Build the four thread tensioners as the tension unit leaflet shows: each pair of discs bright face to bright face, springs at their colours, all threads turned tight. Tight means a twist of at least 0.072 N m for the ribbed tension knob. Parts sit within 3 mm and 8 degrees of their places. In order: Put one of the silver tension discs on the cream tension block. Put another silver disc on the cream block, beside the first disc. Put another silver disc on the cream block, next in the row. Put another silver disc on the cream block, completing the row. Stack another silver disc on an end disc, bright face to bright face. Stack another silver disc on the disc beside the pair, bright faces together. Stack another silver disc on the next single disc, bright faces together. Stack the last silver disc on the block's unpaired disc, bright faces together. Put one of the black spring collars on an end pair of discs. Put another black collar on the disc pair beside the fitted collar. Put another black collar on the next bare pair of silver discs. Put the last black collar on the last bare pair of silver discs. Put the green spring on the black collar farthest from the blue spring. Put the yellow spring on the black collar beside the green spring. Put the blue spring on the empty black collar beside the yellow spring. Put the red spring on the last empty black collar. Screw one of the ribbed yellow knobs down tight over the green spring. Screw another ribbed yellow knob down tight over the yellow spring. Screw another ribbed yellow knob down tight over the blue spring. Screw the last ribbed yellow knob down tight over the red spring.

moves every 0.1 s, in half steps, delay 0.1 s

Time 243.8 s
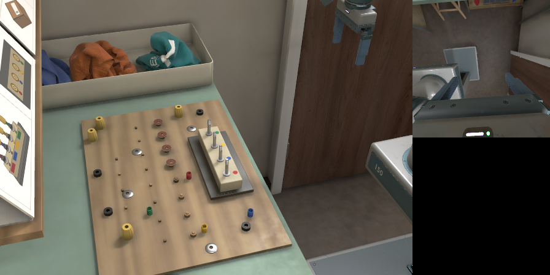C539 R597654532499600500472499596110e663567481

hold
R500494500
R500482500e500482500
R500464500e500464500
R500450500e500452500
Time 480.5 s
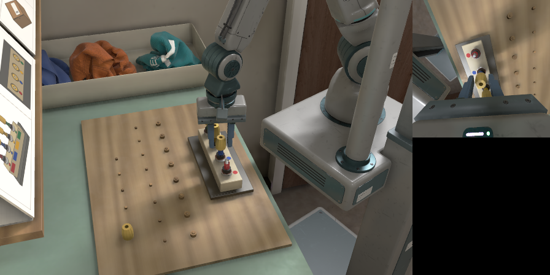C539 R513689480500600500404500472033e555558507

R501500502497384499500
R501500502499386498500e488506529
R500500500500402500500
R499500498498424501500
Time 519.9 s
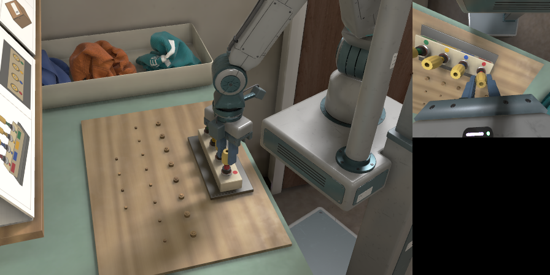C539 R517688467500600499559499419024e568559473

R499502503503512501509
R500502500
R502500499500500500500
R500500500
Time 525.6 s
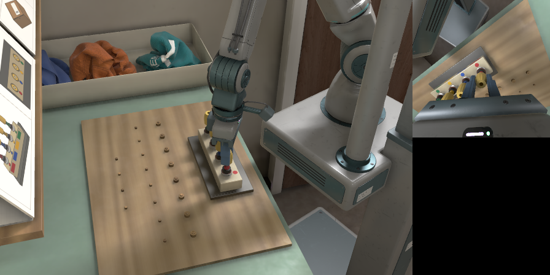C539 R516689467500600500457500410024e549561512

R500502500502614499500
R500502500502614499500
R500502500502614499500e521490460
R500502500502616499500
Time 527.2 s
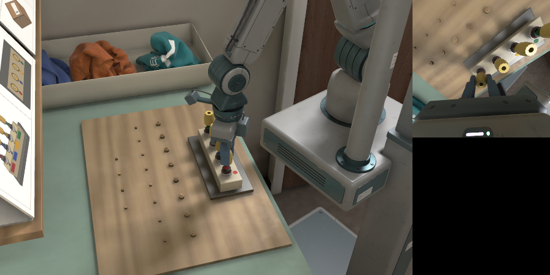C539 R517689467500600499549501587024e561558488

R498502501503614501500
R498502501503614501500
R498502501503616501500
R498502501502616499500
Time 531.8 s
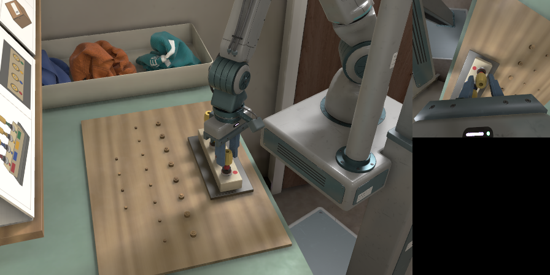C539 R517689467500600500446500416033e549562511

R498500501498402501500
R500500500498424501500
R502500499500456500500
R500500500500482500500
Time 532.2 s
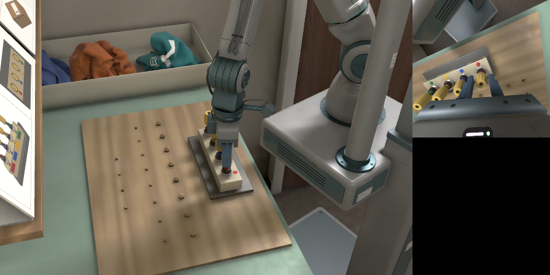C539 R517689467500600500506500400033e546564517

hold
R500500500500502500484
R500500500500502500500
hold
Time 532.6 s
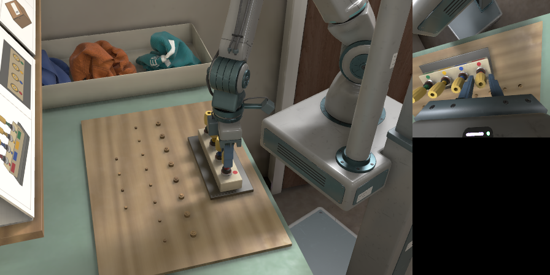C539 R516689467500600500509500400024e546564517

hold
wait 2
R500498500500526500504
R500500500500556500500
R500500500500586500500
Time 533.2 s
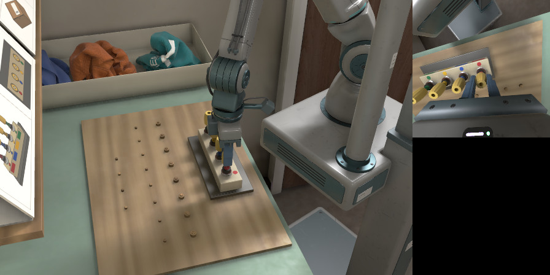C539 R516689467500600500497500400024e547563515

R500500500500604500500e523484458
R500500500502612499500
R500500500502614499500
R500500500502614499500
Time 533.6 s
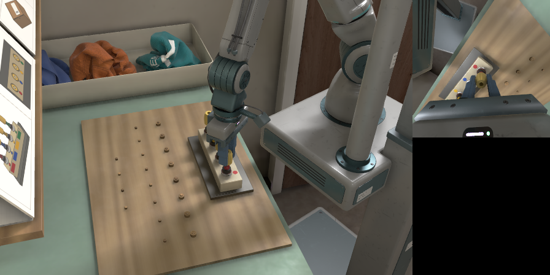C539 R516689467500600499432499426024e551560508

R500500500502614499500
R500500500502614499500
R500500500502616499500
R500502500502616499500
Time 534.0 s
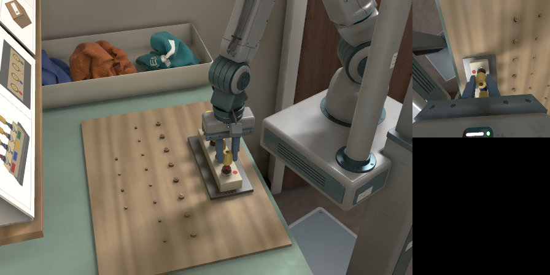C539 R516689467499600499400499497024e554559501

R500502500502614499500
R500502500502614499500
R500502500502614499500
R500502500502614499500
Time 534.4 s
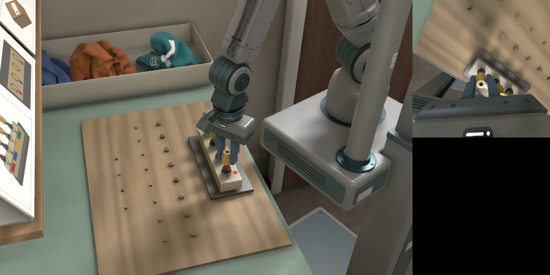C539 R517689467499600500429500570024e557558495

R500502500502614499500
R500502500502616499500
R498502501502616499500
R498502501502614499500
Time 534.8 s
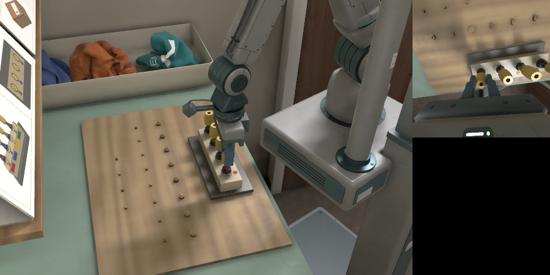C539 R517689467500600500502500600024e560558490

R498502501503614501500
R498502501503614501500
R498502501503614501500
R498502501503614501500
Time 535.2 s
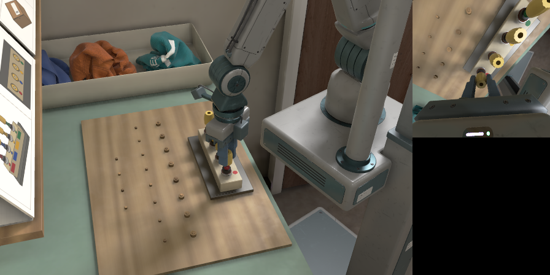C539 R517689467500600499573501569024e562558485

R498502501503614501500e516504463
R498502501502616499500
R499502503502616499500
R499502503502614499500
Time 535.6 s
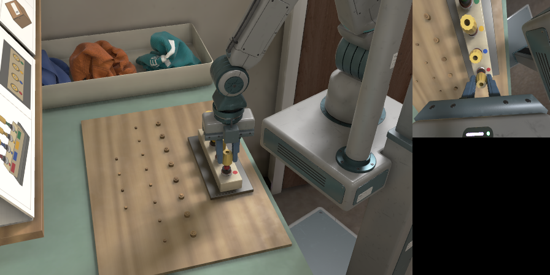C539 R517689467500600499600500495024e565559478

R499502503503612501500
R499502503503600501500
R499502503503584501500
R499502503500554500500
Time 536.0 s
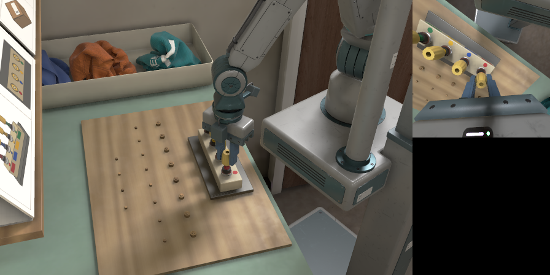C539 R517689467500600499571500429024e568560473

R499502503500530500510
R499502503500510500509
hold
hold
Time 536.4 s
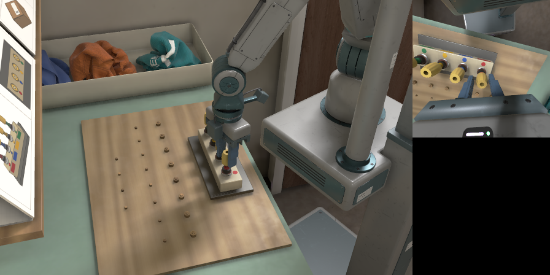C539 R516689467500600499555499416034e568560472

hold
hold
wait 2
R500500500500460500500
R500500500500416500500
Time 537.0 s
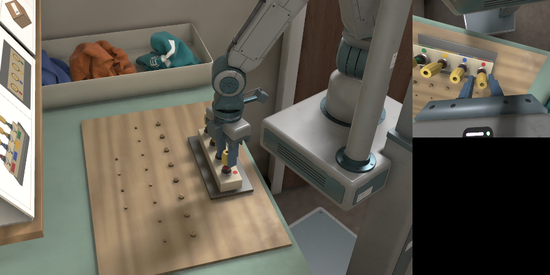C539 R516690467500600499562500422033e568560473

R500500500500388500500
R502498499500384500500
R502498499500382500500
R500500500497380499500
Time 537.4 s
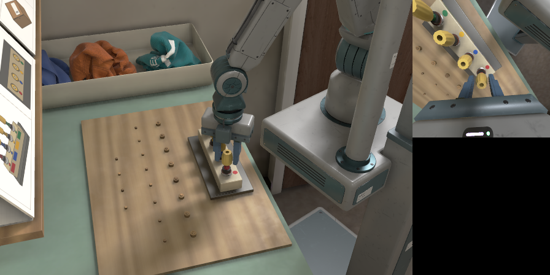C539 R517689467500600500599500490033e565559479

R500500500497380499500
R500500500497380499500
R500500500500380500500
R500500500500380500500e490500521
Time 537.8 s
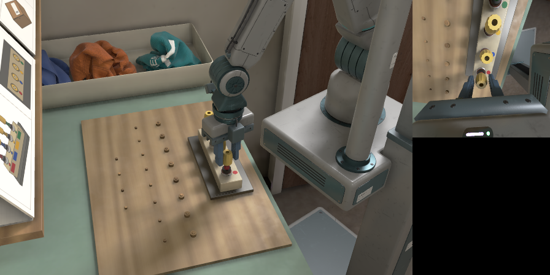C539 R516690467500600500574500568033e562558485

R500500500500382500500
R501500502497382499500
R501500502497382499500
R500500500500380500500
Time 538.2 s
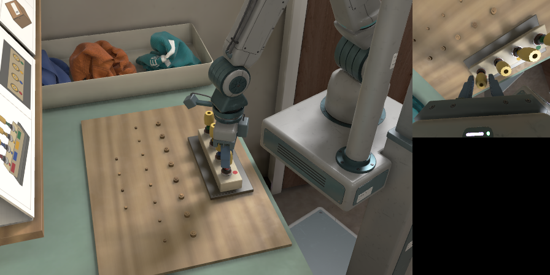C539 R516690467500600499510501599033e560558489

R501498497500380500500
R500498500500380500500
R499500503497382499500
R501500502497380499500
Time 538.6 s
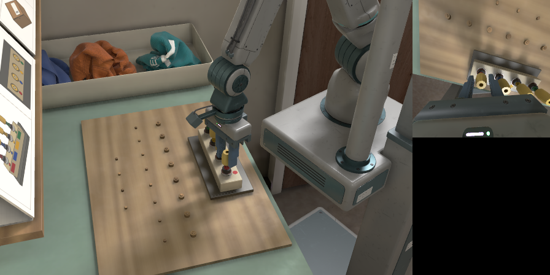C539 R516689467500600500433500574033e557558495

R502500499498380501500
R500500500500380500500
R500500500500382500500e485504524
R500500500498382501500
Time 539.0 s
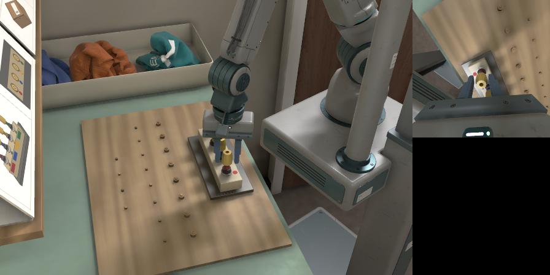C539 R516690467500600500400500499033e554559501

R502500499498380501500
R500498500498380501500
R498498501500380500500
R500500500498382501500
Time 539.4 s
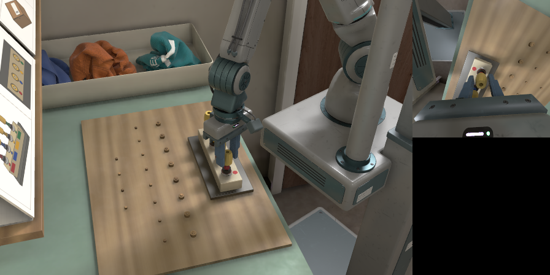C539 R516689467500600500434500425033e550561508

R502500499498386501500
R500500500498396501500
R500500500500434500500
R500500500500474500500
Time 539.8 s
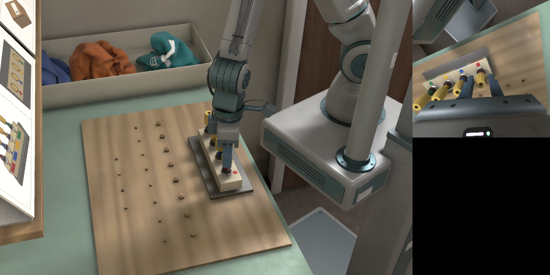C539 R516690467499600500506500400033e546564517

hold
R500500500500500500484
hold
hold
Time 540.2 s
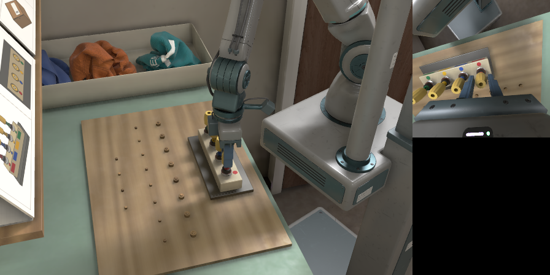C539 R516690467499600500508500400024e546564517

hold
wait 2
R500500500500528500504
R500500500500558500500
R500500500500588500500
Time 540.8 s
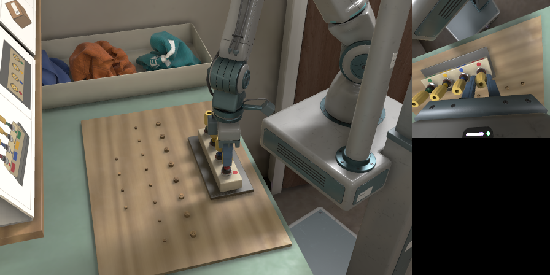C539 R516690467499600500489500401024e547563515

R500500500502604499500
R500500500502614499500e522486457
R500502500502616499500
R500502500502618499500
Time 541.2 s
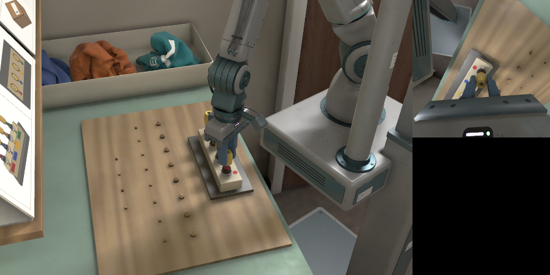C539 R516689467499600500424499436024e551560507

R500502500502618499500
R500502500502616499500
R500502500502616499500
R500502500502616499500
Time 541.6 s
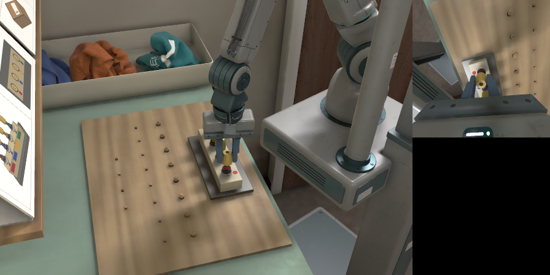C539 R517689467499600499401499512024e554559501

R500502500502618499500
R500502500502618499500
R500502500502616499500
R500502500502616499500
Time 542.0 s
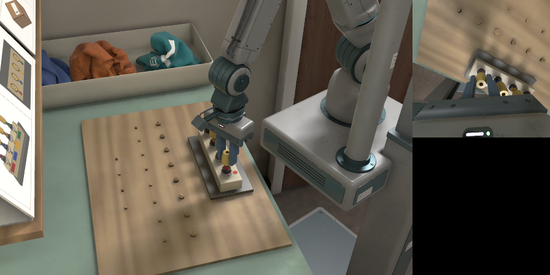C539 R517689467499600500441500581024e557558495

R500502500502616499500
R500502500502618499500
R498502501502618499500
R498502501503616501500
